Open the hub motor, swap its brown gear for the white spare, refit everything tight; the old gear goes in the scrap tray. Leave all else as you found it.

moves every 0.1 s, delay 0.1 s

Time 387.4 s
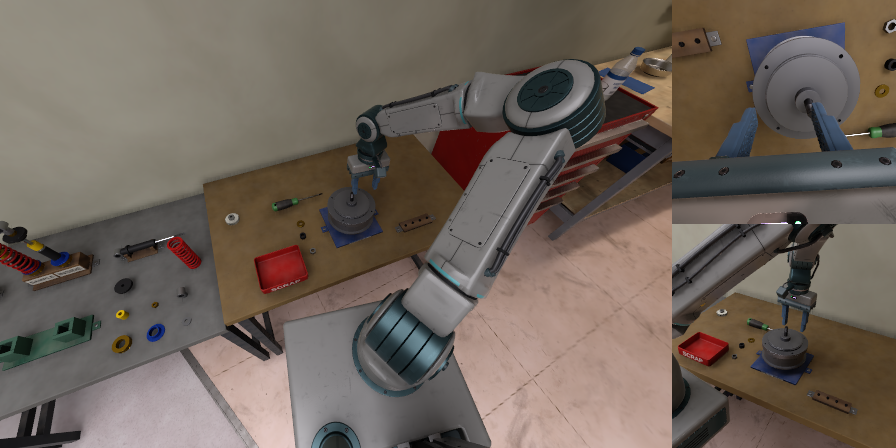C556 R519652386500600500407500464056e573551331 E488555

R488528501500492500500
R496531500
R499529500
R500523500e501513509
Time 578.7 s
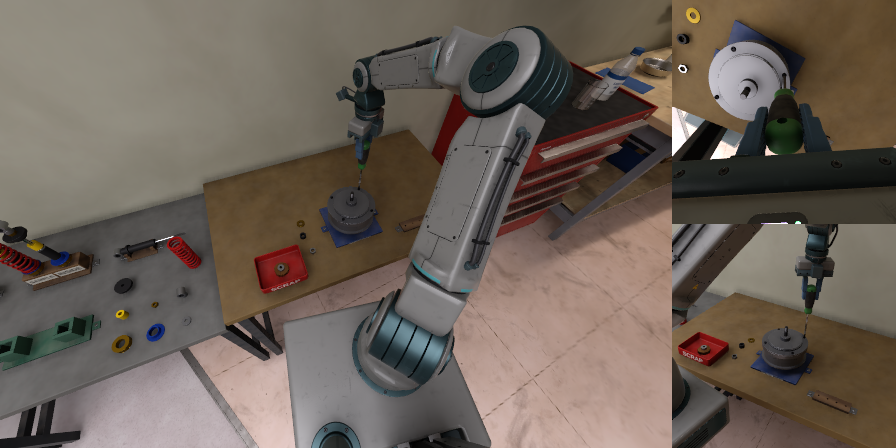C556 R519632403501600500558500582031e555542330 E488555

R500492500501450500500
R500493500500438501500e521512503
R500498500500437501500e521516506
R500501501500437500500
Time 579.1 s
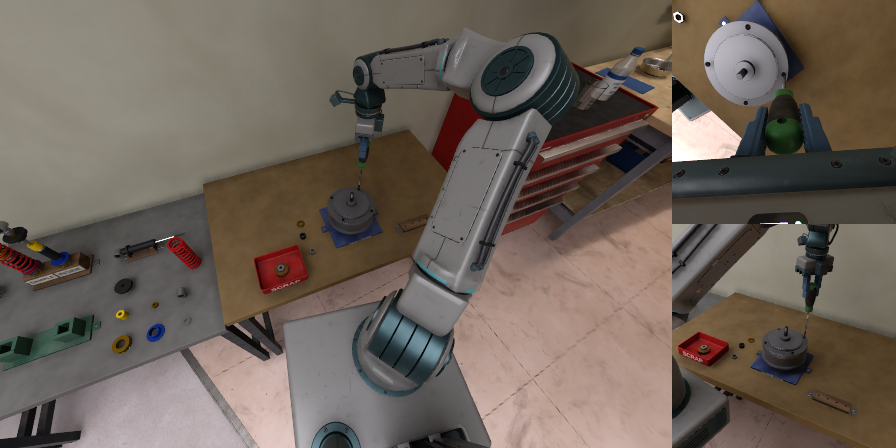C556 R519630403501600500505500600031e561544331 E488555

R501500501501438500500e519517506
R500499500501438500500
R501500500500438500500e518519506
R500500500500437500500
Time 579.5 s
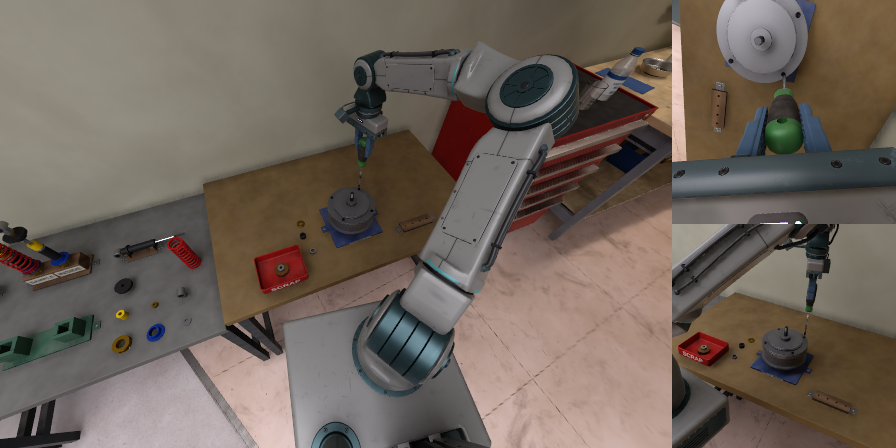C556 R519630403500600501425500567031e569551333 E488555

R500500500500437501500e516521507
R500500500501438501500
R500500500501438500500e514521507
R499500500501438500500
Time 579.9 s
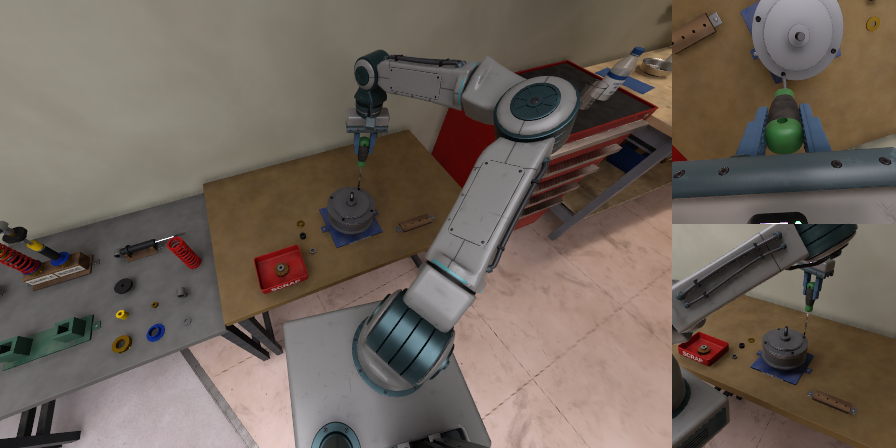C556 R519630404499600500401499484031e575559336 E488555

R499500500500437500500e510521507
R501500500501437500500
R501500500501438500500e508520506
R500500500501438500500
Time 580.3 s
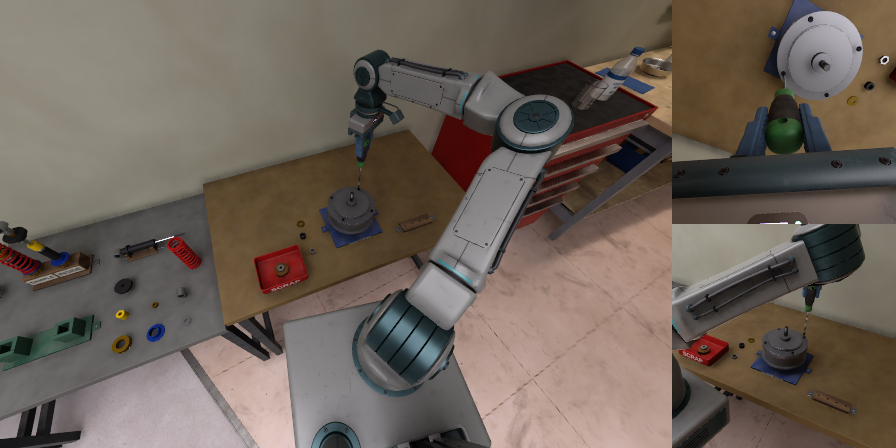C556 R519630404500600500451500413031e579568339 E488555

R499500500500438500500e506520507
R499500500500437500500
R500501500501437501500e505518505
R500502500501437501500
